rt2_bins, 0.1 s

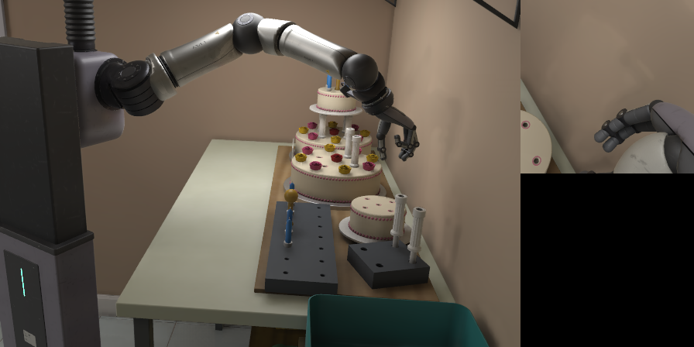R 281 -693 223, 0 0 -100, 67 -74 0, 30, tips 13 18 105, 20 61 105, 6 61 105, -8 34 55. Base. Camera -799 -1044 547, 80 51 -32, 54 -84 3

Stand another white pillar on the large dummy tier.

0 118 121 122 127 127 122 158 128 128 128 128 128 128 128 128 128 128 128 128 128 128 128
